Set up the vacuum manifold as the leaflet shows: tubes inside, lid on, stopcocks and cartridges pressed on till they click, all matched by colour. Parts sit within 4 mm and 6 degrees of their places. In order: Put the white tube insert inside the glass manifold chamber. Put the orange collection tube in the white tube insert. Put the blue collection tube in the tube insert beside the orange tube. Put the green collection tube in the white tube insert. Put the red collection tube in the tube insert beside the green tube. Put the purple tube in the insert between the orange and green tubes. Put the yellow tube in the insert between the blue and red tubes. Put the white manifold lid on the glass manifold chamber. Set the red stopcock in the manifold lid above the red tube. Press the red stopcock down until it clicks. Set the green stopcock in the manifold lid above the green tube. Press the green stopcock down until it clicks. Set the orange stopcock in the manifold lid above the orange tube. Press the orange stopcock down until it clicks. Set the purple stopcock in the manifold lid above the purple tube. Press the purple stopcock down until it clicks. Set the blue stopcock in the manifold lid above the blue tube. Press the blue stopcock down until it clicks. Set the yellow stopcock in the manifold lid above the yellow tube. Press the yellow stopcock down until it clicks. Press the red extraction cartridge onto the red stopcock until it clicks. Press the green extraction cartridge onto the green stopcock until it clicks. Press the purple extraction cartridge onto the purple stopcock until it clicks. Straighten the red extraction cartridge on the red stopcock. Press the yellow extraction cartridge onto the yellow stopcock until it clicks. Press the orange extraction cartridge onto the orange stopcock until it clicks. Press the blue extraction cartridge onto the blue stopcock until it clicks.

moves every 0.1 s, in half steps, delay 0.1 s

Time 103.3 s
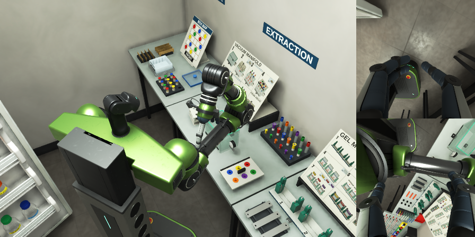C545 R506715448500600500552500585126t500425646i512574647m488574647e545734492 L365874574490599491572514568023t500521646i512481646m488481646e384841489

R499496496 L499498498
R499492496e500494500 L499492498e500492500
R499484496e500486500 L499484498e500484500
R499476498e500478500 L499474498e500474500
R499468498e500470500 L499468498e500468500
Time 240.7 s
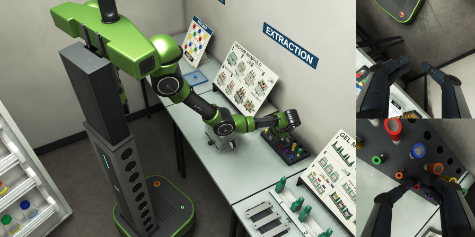C545 R611820513528596506590476463013t500487645i512519646m488515647e527746490 L375798632513599496405514530022t500520646i512481646m488482646e399763547

Rm500497500
Rm500496499
hold
Rm500496499
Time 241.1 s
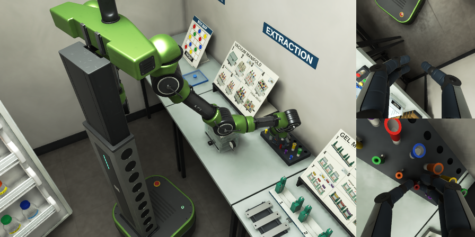C545 R611820513528596506590476463011t500487645i512519646m488512647e527746490 L375798632513599496405514530022t500520646i512481646m488482646e399763547

hold
R498494501500502500500
R498474501500504500500t500501500m500497500
R497450508500510500500t500502500
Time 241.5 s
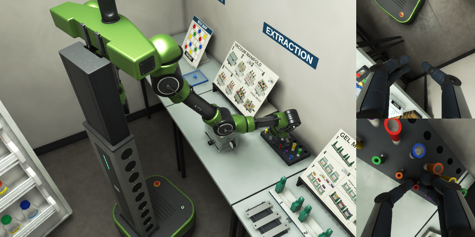C545 R611820513528596506590476463011t500487646i512519646m488511647e527746490 L375798632513599496405514530022t500520646i512481646m488482646e399763547

R490434530500522500500t500503500m500497500
R479432553501534502500t500503499m500495498
R463438572503540501500
R450446577503544501500
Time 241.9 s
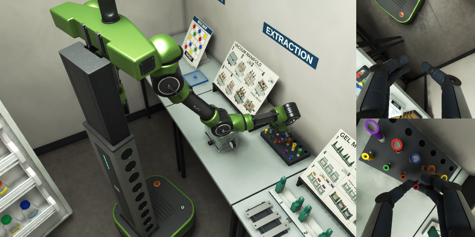C545 R609809519528596502583477450010t500488646i512519646m488510648e522749492 L375798632513599496405514530022t500520646i512481646m488482646e399763547

R435454576503544501500
R427458568503544501500
R418460561500544500500
R414460554500544500500
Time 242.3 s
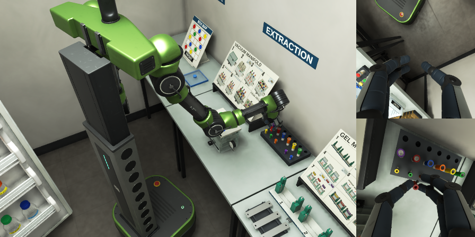C545 R598800532527596495567477429010t500487646i512519646m488510647e511755495 L375798632513599496405514530022t500520646i512481646m488482646e399763547

R411462547503544501500
R409462541503544501500
R407462537503544501500
R404462534503544501500
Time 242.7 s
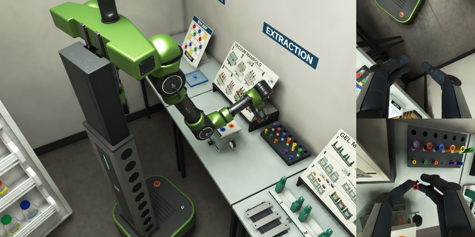C545 R582793540525596488544478413010t500487646i512519646m488510647e499759495 L375798632513599496405514530022t500520646i512481646m488482646e399763547

R404462528503544501500
R402464524503544501500
R401464520500546500500
R400466519500546500500
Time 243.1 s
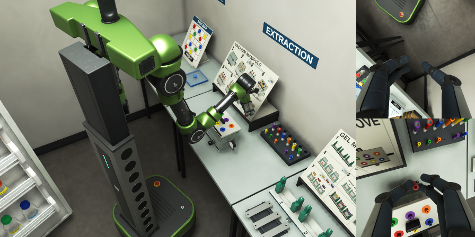C545 R564787546521596483519479404010t500487646i512519646m488510647e488762494 L375798632513599496405514530022t500520646i512481646m488482646e399763547

R399466515500544500500
R398468513503544501500
R398472509503544501500 L499498498
R398476507503544501500
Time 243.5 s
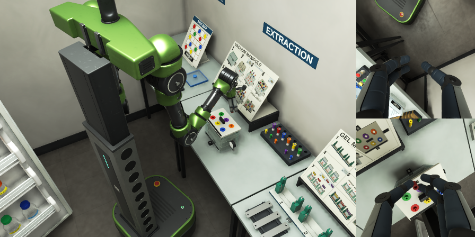C545 R546781549516596478491479403010t500487646i512519646m488510647e480764490 L375798632513599496405514530022t500520646i512481646m488482646e399763547

R398486502500544500500
R405498502500542500500
R432520500500532500500
R463536499500520500500
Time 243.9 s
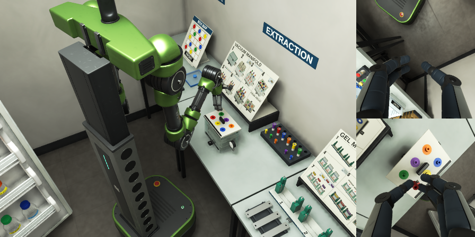C545 R528779550510596475466480408010t500487646i512519646m488510647e473765485 L375798632513599496405514530022t500520646i512481646m488482646e399763547

R486532497
hold
R499504498
hold
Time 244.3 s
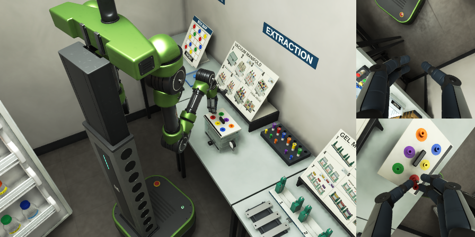C545 R525784550508596475460480410010t500487646i512519646m488510647e472765483 L375798632513599496405514530022t500520646i512481646m488482646e399763547

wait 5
R501500497
hold
hold
hold
R495506493499498498500
R493514488497498497500
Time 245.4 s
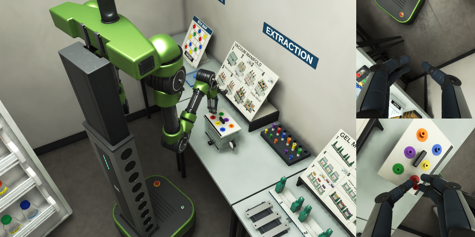C545 R525784549508596475461480410010t500487646i512519646m488510647e472765482 L375798632513599496405514530022t500520646i512481646m488482646e399763547

R493520488
R495520493
hold
Rt500500499m500497499
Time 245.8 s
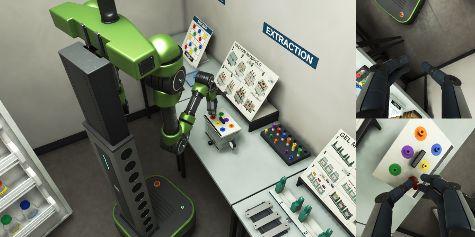C545 R524788548510596473461479410010t500487646i512519646m488510647e470765480 L375798632513599496405514530022t500520646i512481646m488482646e399763547

R499500498m500496498
Rt500501499m500495498
Rt500503499m500495498
Rt500504499m500495498
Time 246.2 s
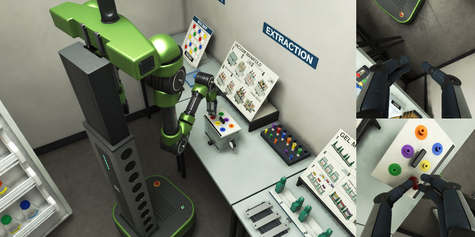C545 R524788548510596473461479410011t500486645i512519646m488509647e470765480 L375798632513599496405514530022t500520646i512481646m488482646e399763547

Rt500504500
hold
hold
hold
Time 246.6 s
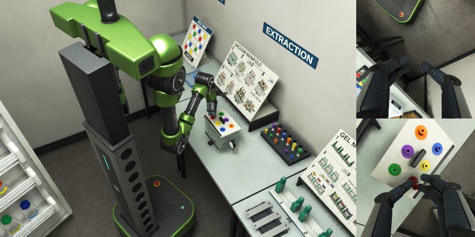C545 R524788548510596473461479410010t500487646i512519646m488509647e470765480 L375798632513599496405514530022t500520646i512481646m488482646e399763547

Rt500501499m500499500
Rt500500499
Rt500499500i500501500m500501500
R499496498t500498500i500503500m500502499
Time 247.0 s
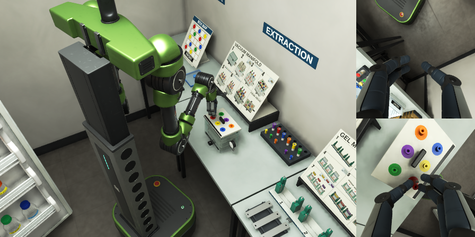C545 R524788548510596473461479410011t500486646i512519646m488510647e470765480 L375798632513599496405514530022t500520646i512481646m488482646e399763547

R499480496t500497500i500504500m500503499
R499464496503500501500t500495500i500505500m500504500
R495462491510502505500t500494500m500508500
R491470486517502511500t500496500i500501500
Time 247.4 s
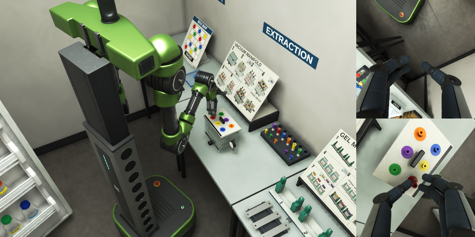C545 R524784548509596474461480410019t500482646i512523646m488513647e471765481 L375798632513599496405514530022t500520646i512481646m488482646e399763547

R488484479521504516500i500497501
R487492477523504517500i500495500m500502500
R488498481520502514500
R491498486516502509500
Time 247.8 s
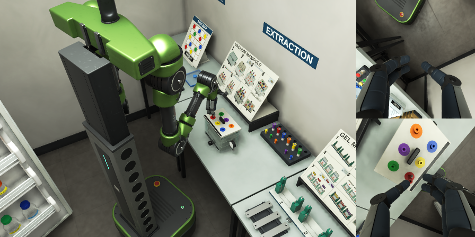C545 R522781545500599487461488409024t500479646i512521647m488519647e467765477 L375798632513599496405514530022t500520646i512481646m488482646e399763547

R495498491508502505500
hold
hold
hold
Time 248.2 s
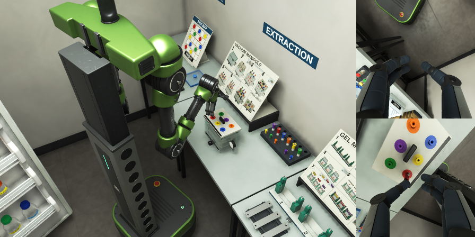C545 R521781544497600492460492409023t500479646i512519646m488519647e466765475 L375798632513599496405514530022t500520646i512481646m488482646e399763547

hold
R497500499
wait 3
R499510498
R499522498
R499526498
